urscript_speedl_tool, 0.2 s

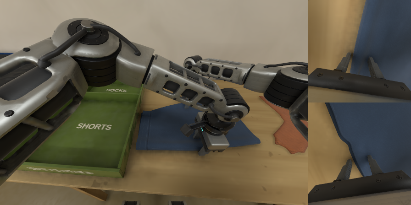R 168 364 425, 1 100 -8, 9 -8 -99, 48. L 167 364 190, 0 100 7, -1 -7 100, 51. Base. Head 0 40. Camera 1182, 0 65 76, 100 0 0

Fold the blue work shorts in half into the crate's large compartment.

speedl(in_tool([0.000, -0.001, 0.012, 0.00, 0.00, 0.00]), a=5) # right
rq_move(145) # right
speedl(in_tool([0.000, -0.001, 0.011, 0.00, 0.00, 0.00]), a=5) # left
rq_move(137) # left
set_base([0.000, 0.000, 0.00])
set_head([0.00, 0.00])
